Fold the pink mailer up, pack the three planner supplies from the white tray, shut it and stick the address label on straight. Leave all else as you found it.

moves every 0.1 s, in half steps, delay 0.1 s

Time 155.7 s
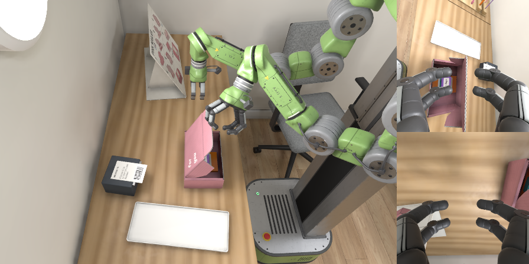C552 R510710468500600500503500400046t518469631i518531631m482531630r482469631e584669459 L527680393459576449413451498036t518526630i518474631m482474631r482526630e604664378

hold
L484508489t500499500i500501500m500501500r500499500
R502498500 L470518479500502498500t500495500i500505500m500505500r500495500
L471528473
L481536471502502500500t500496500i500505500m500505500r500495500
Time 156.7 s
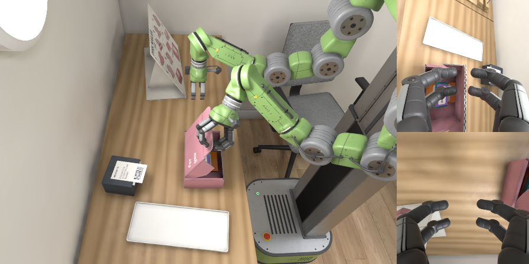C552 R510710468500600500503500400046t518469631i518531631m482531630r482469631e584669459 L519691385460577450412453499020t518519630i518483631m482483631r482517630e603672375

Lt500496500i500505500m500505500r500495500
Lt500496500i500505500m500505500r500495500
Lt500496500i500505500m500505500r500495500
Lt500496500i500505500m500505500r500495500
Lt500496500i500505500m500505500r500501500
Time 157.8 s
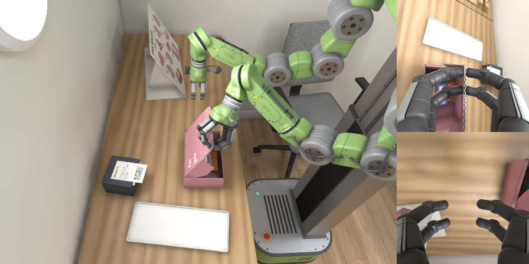C552 R510710468500600500503500400046t518469631i518531631m482531630r482469631e584669459 L519691385460576450412453499000t518510630i518495630m482494630r482510630e603672375

Lt500483487i500525478
L506500499499500504500m500526478
L522510498499500518500r500474479
R499500494 L540522499500500533500
R478506469 L549530499499502541500
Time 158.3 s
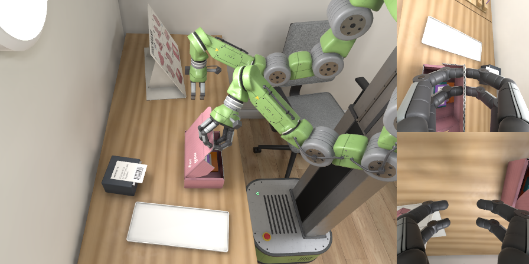C552 R510710468500600500503500400046t518469631i518531631m482531630r482469631e584669459 L520692385456574449415448499000t518509629i518495630m482495630r482509630e606675374

R455514443498502500500 L546538498500502543500
R445520429 L538538497500500543500
R440520427496500501500 L534536498500500543500
R442520427 L533536500500500543500
R445520429496500503500 L530536499500500543500
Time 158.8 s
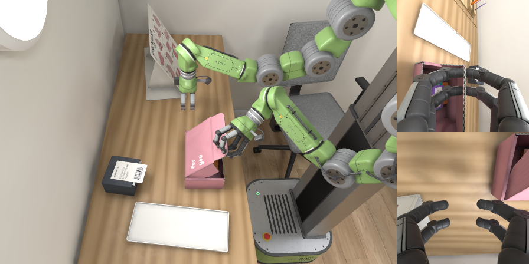C552 R497715453501600498503498400046t518469631i518531631m482531630r482469631e571667454 L531701385429549449443418499000t518509630i518495630m482495630r482509630e627687359

R450520426496502503500 L526536499500500543500
R459518420496502503500 L522532498500500543500
R481518414496500503500 L516526499500500543500
R498520409496500503500 L510520498500502543500
R508520407496502503500 L506516499500502545500
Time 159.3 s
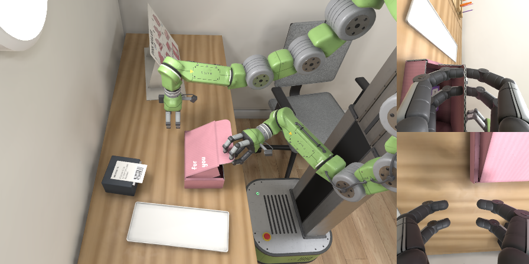C552 R487721434501600496502496400046t518469631i518531631m482531630r482469631e563663446 L535707385417522449475403500000t518509630i518495630m482495630r482509630e631690353

R510518409494502503500 L504516499501500542500
R508518409 L502512500501500538500
R510522411496500501500 L498506500500502535500
R522528419496500501500 L496504501502502532500
R535534435496500501500 L496502501502500532500
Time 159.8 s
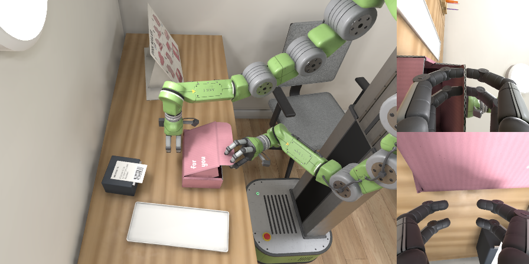C552 R488726409500600493501493400046t518469631i518531631m482531630r482469631e562663436 L536710385414491450510401501000t518509630i518495630m482495630r482509630e630693355

R530524462 L494498501500500533500
R514508487 L488494502500500533500
L482490501502500532500
R502500502 L476486500502500532500
L467480500502500532500
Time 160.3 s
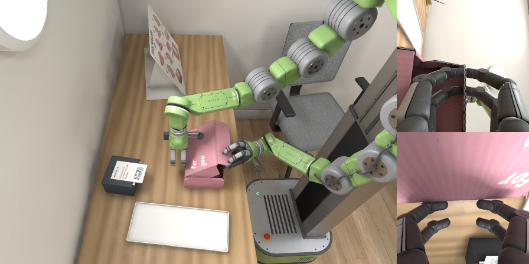C552 R493731400500600492501492400046t518469631i518530630m482531630r482469631e565665432 L532709385421464450541409501000t518509630i518495630m482495630r482509630e622693364

L464478500501500530500
Ri500501501 L478484500501500518500
L494492499t500487491i500520485m500521484r500479485
Ri500501500 L506492499501500492500t500495498i500508496m500508496r500492496
L508488501500500478500t500501500i500500501m500500501r500500501
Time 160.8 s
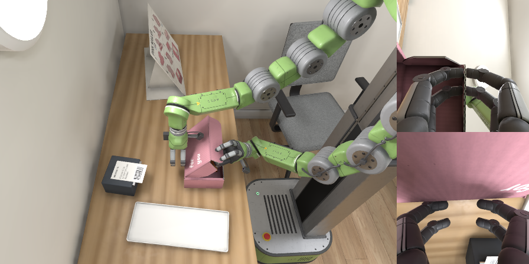C552 R493732400500600492501492400046t518469631i518531631m482531630r482469631e565665433 L526705385428452450555417501000t518509630i518495630m482495630r482509630e616692370

R504498499 L510484500499506460500t500501500i500499500m500499500r500501500
L508480501496514446500t500502499i500498499m500499499r500502499
L507478503494526434500t500502499i500497499m500498499r500502499
L505474507495532428500t500505499i500492500m500493499r500506499
L508472509501536425500t500511500i500486501m500486500r500512500
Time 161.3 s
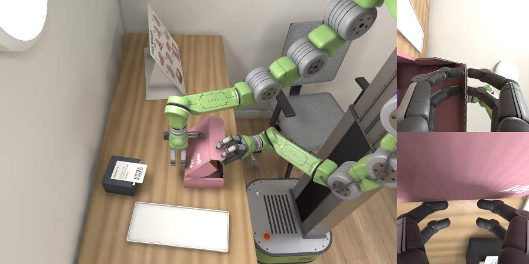C552 R493731400500600492501492400046t518469631i518531630m482531630r482469631e565665433 L527701385408491462510400500004t518513630i518493630m482492630r482512630e634691349

L510470508507534424500t500516500i500482501m500482500r500515500
L514466512511530425500t500516501i500482501m500482501r500516501
L519462515511524427500t500509500i500487500r500510500
L508454513512520429500
Ri500500501 L491448508512518431500m500497500r500502500
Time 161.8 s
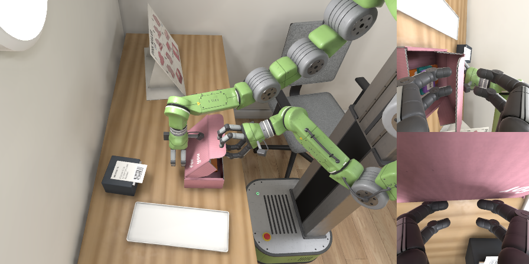C552 R493731400500600492501492400046t518469631i518531630m482531630r482469631e565665433 L530694389418555488444417499044t518531630i518471631m482471631r482530631e636682350

Re500502500 L470454503510512433500t500500501e391444574
Re500504500 L456468502509508435500e371428564
Ri500499500 L447492501506502440500
L447510501503500447500
L469510499500500467500
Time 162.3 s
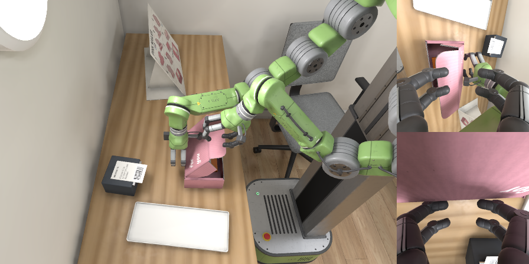C552 R493731400500600492501492400046t518469631i518531631m482531630r482469631e565666433 L522688390457590499410457499046t518531631i518469631m482469631r482531630e612669364

L494502499500500488500
Lt500500499
hold
hold
Ri500501500
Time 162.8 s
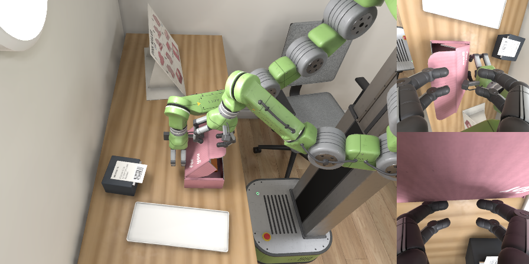C552 R493731400500600492501492400046t518469631i518531631m482531630r482469631e565666433 L519689389471596500404471499046t518531630i518469631m482469631r482531630e602663366

R500500502
R500500502 L498500502
L500500502
hold
hold
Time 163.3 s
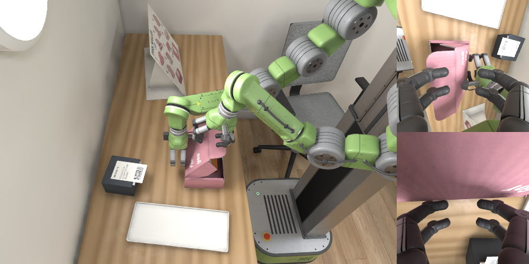C552 R493732400500600492501492400046t518469631i518531631m482531630r482469631e565666433 L518689390471596500404471499046t518531630i518469631m482469631r482531630e602663366

hold
R504498501 L520526500501502492500
L539552501501504484500
R506498501 L545558502500504486500
R508498501 L543550500
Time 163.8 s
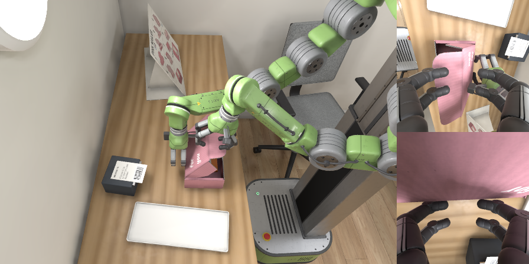C552 R493732400500600492501492400046t518469631i518531631m482531630r482469631e566666433 L522695390477597500403477500046t518531630i518469631m482469631r482531631e604665365

L540552499
L536556500
Ri500499500 L531554501500500502500
L522550500501500508500
L514540500501500528500
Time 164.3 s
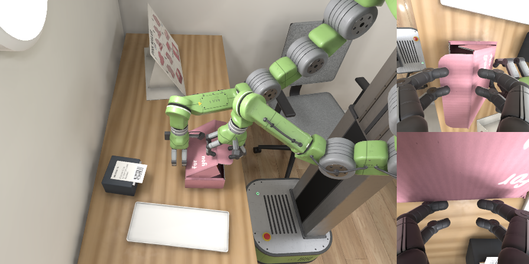C552 R494731400500600492501492400046t518469631i518531631m482531630r482469631e566667433 L532709390479598500402479501046t518531630i518469630m482470630r482531630e614672362

L508530499499500549500
L502522500500500555500i500500501m500499501
L498516500502500555500
Ri500500499 L492512501501500549500
L488510502501500540500
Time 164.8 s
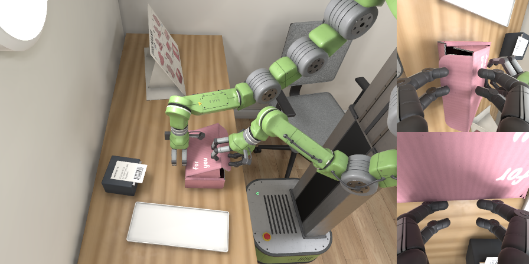C552 R494731400500600492501492400046t518469631i518531631m482531630r482469631e566666433 L532717390444583500417444501046t518531630i518469630m482469630r482531631e634682354

L482508501501502528500
L478508502501502516500
L474508503501500504500
Ri500501501 L476508502499500494500t500496500r500497500
L484506501t500494500r500495500
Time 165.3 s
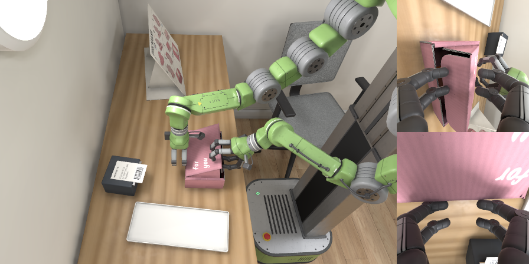C552 R494731400500600492501492400046t518469631i518530630m482531630r482469631e566666433 L528719390429570501430429501046t518531630i518469630m482469631r482531631e639685350

L494502501
L504502499501500504500t500499500i500504499m500504499r500497499
L510502500501500508500t500499499i500506498m500506498r500497498
L512508500500500512500t500498499i500507498m500507498r500496498
L514512500500500512500i500505499m500505499
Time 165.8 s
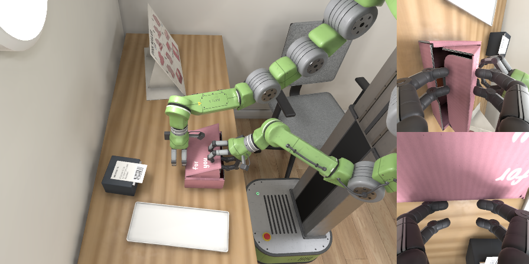C552 R494731400500600492501492400046t518469631i518531630m482531630r482469631e566666433 L527720390429570501430429501041t518527630i518470630m482470630r482527630e638685351

L524514500500500502500m500503500r500496499
Ri500501501 L531512501500500490500m500501500
L527514501498500480500
L518522501498500478500t500496499i500504499m500503499r500496499
Ri500499500 L512526500499500482500m500504499r500496499
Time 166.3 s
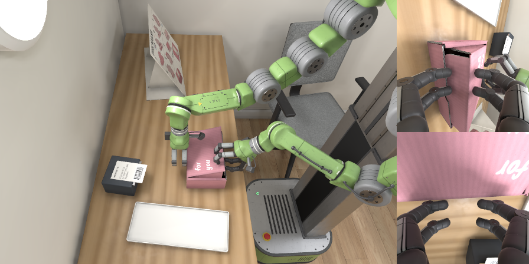C552 R494732400500600492501492400047t518469631i518532631m482531630r482469631e566667433 L533724390432574501426432501035t518525630i518475629m482474630r482525630e640684349

L512528500500500488500i500503500
L510528500501500494500t500497500i500502500r500496499
L508528501t500497500i500499502m500502500r500495499
L504526499i500498503m500502500
L502516500t500497500i500501501m500503500
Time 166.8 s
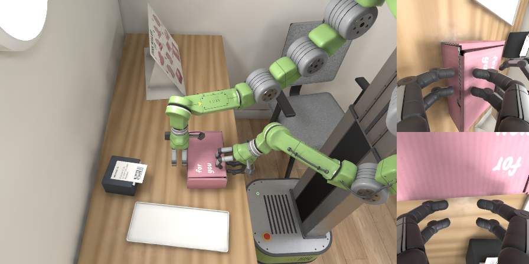C552 R494732400500600492501492400046t518469631i518531631m482531630r482469631e566667433 L535732390438579501421438501027t518522630i518479628m482478629r482521629e640685349

Lt500497500i500503500r500497500
L502502502m500502500
Li500501500m500500501r500499501
Lt500499500i500498501m500499501r500500501
Lm500498501r500501501
Li500497501m500498500
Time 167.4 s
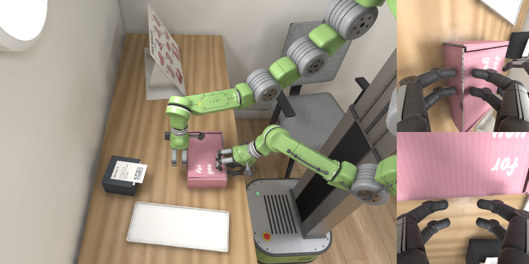C552 R494732400500600492501492400046t518469631i518531631m482531630r482469631e566666433 L535733390438578501422438501025t518521630i518480630m482479630r482520629e640685349

R500494502t500504500i500497500m500498501r500503500 L502500502t500499500i500499500
R496464503500496500500t500506500i500494500m500495501r500505500 L508482499t500499500i500501500m500501500
R492434503500490502500t500506500m500495500r500505500 L516456497i500499501m500499501r500501501
R498436511500478502500t500504500i500494500m500495500r500505500 L515428491495496505500t500500501i500500501m500501501
R505458517502468502500i500494500m500495500r500505500 L505416485492490512500t500501501
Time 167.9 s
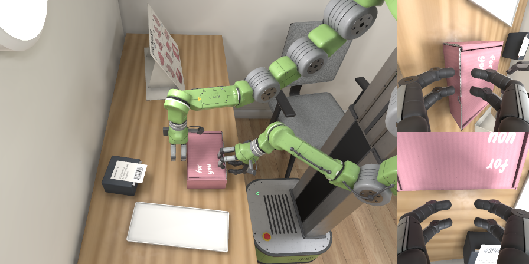C552 R492723401499600492507492401035t518475631i518526631m482527631r482473631e565665433 L537727389438578501422438501025t518520630i518479630m482478630r482521630e641684348

R511476527502464502500t500502500i500494500m500495500r500505500 L471430475487486517500
R514482532502464502500i500494500m500495500r500505500 L437456467483484521500
R514488534502464502500t500502500i500494500m500495500r500505500 L416478464482482522500
R514492534502464502500t500503500i500494500m500495500r500505500 L410488465482482524500
R517492536502464502500t500504500i500494500m500495500r500505500 L410488463482482526500
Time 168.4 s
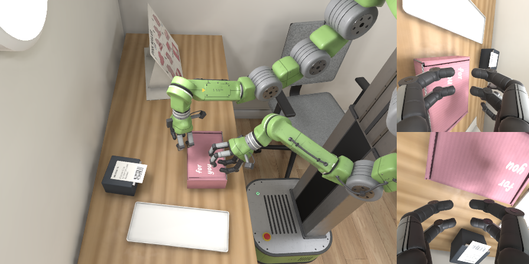C552 R495717408500600493539494408024t518478631i518517631m482520631r482480631e568666436 L523714380427566482433426500026t518521631i518479631m482479631r482521630e636684352

R516490534502462502500t500504500i500494500m500495500r500505500 L412490463482482526500
R516490534504462501500t500504500i500494500m500495500r500505500 L410492463482482526500
R516492534504464501500t500504500i500494500m500495500r500505500 L411494467482484526500
R516492534502464502500t500504500i500494500m500495500r500505500 L408506474484484525500
R516490534502464500500t500505500i500494500m500495500r500505500 L407520482484484523500
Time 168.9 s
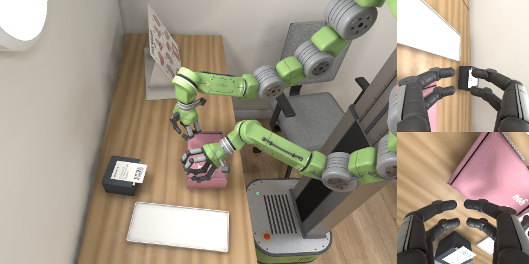C552 R499715418499600496568497427009t518484631i518509631m482513631r482488631e572668440 L499712370419544461451413503026t518521631i518479631m482479631r482521630e621687360

R516490534502464500500t500505500m500495500r500505500 L410536496489490516500
R516490534502462502500t500505500m500495500r500505500 L416548507
R516490534504462501500t500505500m500495500r500505500 L421556512
R516490534504464499500t500505500 L431554512
R516490534502464500500t500505499i500500499 L459534509502502500500
